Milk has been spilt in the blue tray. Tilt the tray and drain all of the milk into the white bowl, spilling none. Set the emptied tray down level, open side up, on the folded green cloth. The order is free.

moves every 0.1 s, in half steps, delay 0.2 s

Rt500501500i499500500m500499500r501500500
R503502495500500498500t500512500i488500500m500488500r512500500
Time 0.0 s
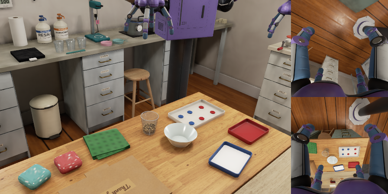C528 R505575559500600500599500486195t500390679i609500679m500609679r391500679 L699588617500600500408500461196t500610679i610500679m500390679r390500679

R508504487499500494500
R516508471498500488500t500510499i489500499m500489499r511500499
R526514456499502480500t500506499i490500499m500490499r510500499
R535518438498502472500t500505500i489500500m500489500r511500500
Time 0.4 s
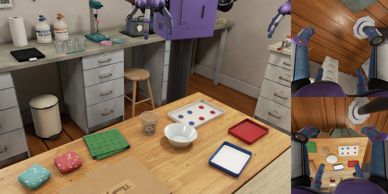C528 R506575557503600500599497486177t500402679i598500679m500598679r402500679 L699588617500600500408500461196t500610679i610500679m500390679r390500679

R544522425497504464500t500506500i488500500m500488500r512500500
R548526416496508458500t500507500i487500500m500487500r513500500
R553532409497510454500t500508500i488500500m500488500r512500500
R555534405499512452500t500508500i488500500m500488500r512500500
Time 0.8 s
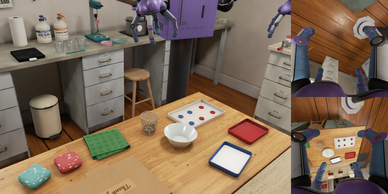C528 R514580544524597498596476484156t500409679i585500679m500585679r415500679 L699588617500600500408500461196t500610679i610500679m500390679r390500679

R553534405499514450500t500509500i488500500m500488500r512500500
R547532410499514450500t500509500i488500500m500488500r512500500
R543532419499514454500t500510500i488500500m500488500r512500500
R540532427500516456500t500510500i488500500m500488500r512500500
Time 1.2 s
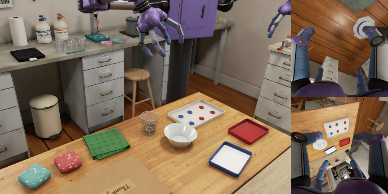C528 R526587525556583494580444476130t500420679i570500679m500570679r430500679 L699588617500600500408500461196t500610679i610500679m500390679r390500679

R540534425501518451500t500512500i488500500m500488500r512500500
R539538419502520447500t500512500i488500500m500488500r512500500
R541540419502522445500t500512500i488500500m500488500r512500500
R541540423500524447500t500512500i488500500m500488500r512500500
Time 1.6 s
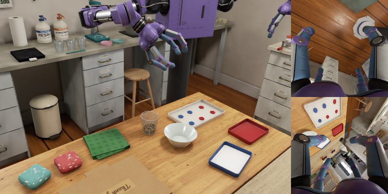C528 R534593509579559487553422468102t500434679i556500679m500556679r444500679 L699588617500600500408500461196t500610679i610500679m500390679r390500679

R540542427500528447500t500512500i488500500m500488500r512500500
R538542430502530447500t500512500i494500500m500494500r506500500
R536542432503532449500t500512500i495500500m500495500r505500500
R539540434503534451500t500512500i496500500m500496500r504500500
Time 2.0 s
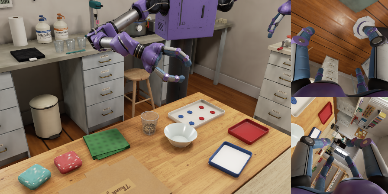C528 R542601492592526472514409461073t500449679i542500679m500542679r458500679 L699588617500600500408500461196t500610679i610500679m500390679r390500679

R539538434503536451500t500502499i493500498m500493498r507500498
R539538436505540453500t500509496i482500493m500482493r518500493
R539536438508542456500t500503499i496500498m500496498r504500498
R541532437510544460500t500510498i491500497m500491497r509500497
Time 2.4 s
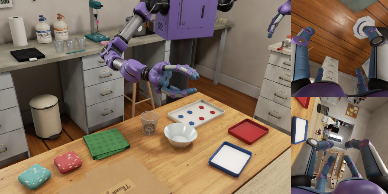C528 R550608477587495451472412461056t500460678i535500678m500535678r465500678 L699588617500600500408500461196t500610679i610500679m500390679r390500679

R544530439513546462500t500499502i509500504m500509504r491500504
R544530441517548465500t500499500i501500501m500501501r499500501
R542528443522546469500t500496502i509500503m500509503r491500503
R539524448524544472500m500505502
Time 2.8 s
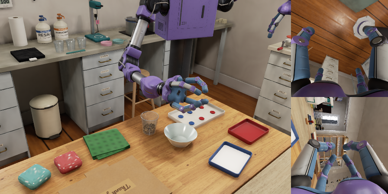C528 R557615463564477426438428469045t500466677i530500677m500530677r470500677 L699588617500600500408500461196t500610679i610500679m500390679r390500679

R536520456525540478500i505500502
R533520465526536482500r498500501
R532522467528534486500
R538524468536534485500
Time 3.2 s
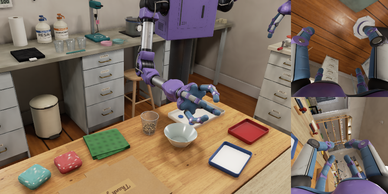C528 R563620452535482408418446480053t500463678i536500679m500536679r464500678 L699588617500600500408500461196t500610679i610500679m500390679r390500679

R542526470544536485500
R543532475549534487500
R542534482553530490500
R541536488555526492500
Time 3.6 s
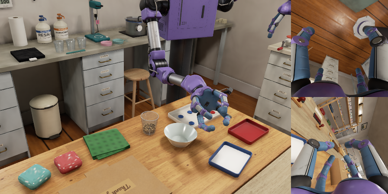C528 R570627445511505401409460488053t500463679i537500679m500536679r463500679 L699588617500600500408500461196t500610679i610500679m500390679r390500679

R540540496558522494500
R535546505560518495500
R528548512560516495500
R523548519560514497500
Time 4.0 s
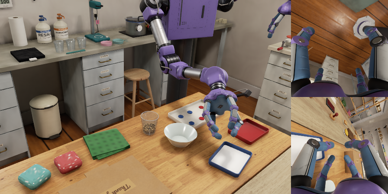C528 R577638443495543410405470491053t500463679i537500679m500536679r463500679 L699588617500600500408500461196t500610679i610500679m500390679r390500679

R516548526560512497500
R509544531556510496500
R501538532552508496500
R499528533544506498500
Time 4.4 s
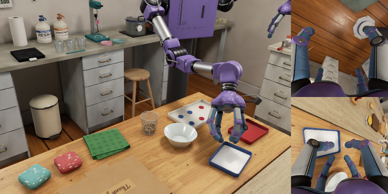C528 R582649449489576436403477489053t500463679i537500679m500536679r463500679 L699588617500600500408500461196t500610679i610500679m500390679r390500679

R496518529536506497500
R495512521526506498500
R494504513516504500500
R497502507
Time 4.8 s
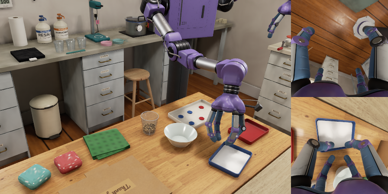C528 R582655456489591460402483488053t500463679i537500679m500536679r463500679 L699588617500600500408500461196t500610679i610500679m500390679r390500679

R498502502504500499500
hold
hold
R500500500i498500500m500499500r501500500
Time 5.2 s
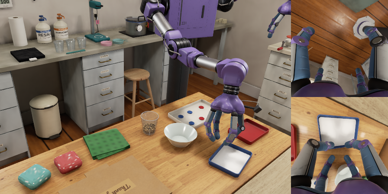C528 R581656458489593466402484488053t500463679i537500679m500536679r463500679 L699588617500600500408500461196t500610679i610500679m500390679r390500679

R500508500t500504500i495500500m500495500r505500500
R500518500i495500500
R500526500t500504500i494500500m500495500r505500500
R500530500t500504500i494500500m500495500r505500500
R500532500t500504500i494500500m500495500r505500500
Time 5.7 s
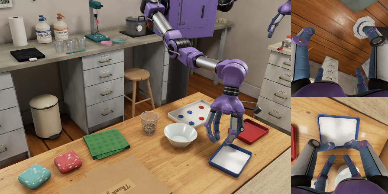C528 R581658458489593466402484488047t500466679i533500679m500533679r467500679 L699588617500600500408500461196t500610679i610500679m500390679r390500679

R500532500t500504501i494500500m500494500r505500500
R500524500t500504501i494500500m500494500r505500500
R500516500t500505500i494500500m500494500r505500500
R500510500t500506500i494500500m500494500r506500500
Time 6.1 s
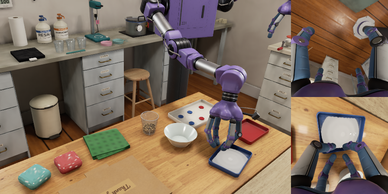C528 R581664458489593466402484488037t500471679i527500679m500527679r472500679 L699588617500600500408500461196t500610679i610500679m500390679r390500679

R500508500t500506500i494500500m500494500r506500500
R500510500t500505500i494500499m500494499r506500499
R498512500t500505500i493500499m500494499r506500499
Rt500504500i494500499m500499499r501500499
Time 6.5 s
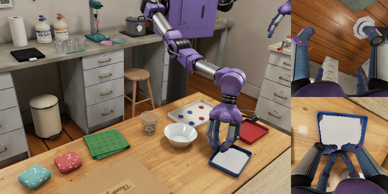C528 R581666458489593466402484488022t500479679i520500680m500520680r478500679 L699588617500600500408500461196t500610679i610500679m500390679r390500679

Rt500503501i495500500
Rt500503501i495500500
Rt500503501i495500500
Rt500503501i494500500
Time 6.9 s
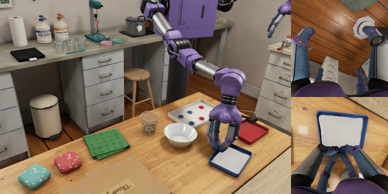C528 R581667458489593465402484488013t500486678i513500679m499519679r481500679 L699588617500600500408500461196t500610679i610500679m500390679r390500679

Rt500504501r499499501
R498504500t500504500
R498500500t500503498i490498495m501493497r505499498
R498492500t500512492i477498485m501480489r519500489
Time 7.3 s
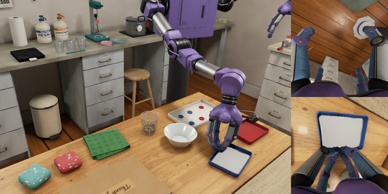C528 R582667458489593465402484488010t500490679i511502681m499519679r480501679 L699588617500600500408500461196t500610679i610500679m500390679r390500679

R498480500t500520485i465498474m501470480r530500480
R500466500i465498474m501472481
R500460500t500515490i472498481m503481488r517497490
R500456500m504481488r516496490
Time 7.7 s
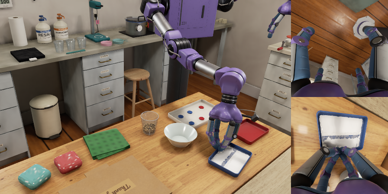C528 R581665458489593466402484488003t500491678i509502680m497514677r486502676 L699588617500600500408500461196t500610679i610500679m500390679r390500679

R500456500t500517488i469499477m504478486r519496488
R500458500t500520486i465499473m505475483r522496485
R502466500t500522485i462499470m505473481r525496483
R502474500
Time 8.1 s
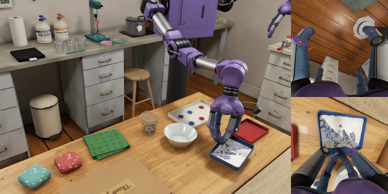C528 R581656458489593466402484488003t500491678i509501680m497514676r486502676 L699588617500600500408500461196t500610679i610500679m500390679r390500679

R500482500
hold
R500496500i462499470m506473481r524495484
hold
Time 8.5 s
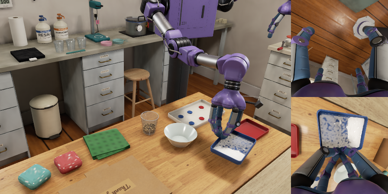C528 R581651458489593466402484488002t500491678i509502680m497513676r487502675 L699588617500600500408500461196t500610679i610500679m500390679r390500679

Ri462500469
hold
Rm507473481
Ri461500469
